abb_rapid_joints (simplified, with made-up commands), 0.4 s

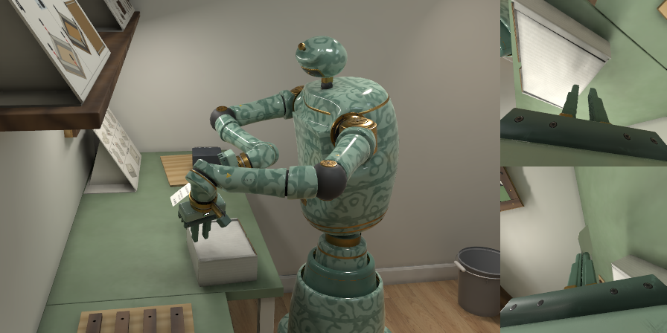R joints 93 -1 -102 110 63 -135 67, 511 68 168, 94 2 -35, -35 0 -94, 0. L joints 93 58 -82 79 137 -98 -25, 560 335 123, 1 -39 -92, 96 25 -10, 19. Torso joints 259. Base. Camera 735 1600 766, -22 -92 -33, -97 23 2
T_ROB_R: MoveAbsJ [93.3,-0.6,-101.9,110.0,63.3,-135.0,66.6], v10, fine, tool0;
T_ROB_R: g_MoveTo 0.0;
T_ROB_L: MoveAbsJ [93.1,58.1,-82.2,78.9,137.5,-98.2,-25.2], v10, fine, tool0;
T_ROB_L: g_MoveTo 18.7;
Set_torso [259.3];
Set_base [0.0,0.0,0.0];

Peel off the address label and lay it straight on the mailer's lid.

T_ROB_R: MoveAbsJ [93.3,-0.7,-101.9,109.9,63.3,-134.9,66.6], v200, fine, tool0;
T_ROB_L: MoveAbsJ [93.1,58.1,-82.2,78.7,137.5,-98.2,-25.3], v200, fine, tool0;
Set_base [-22.6,65.7,-0.1];
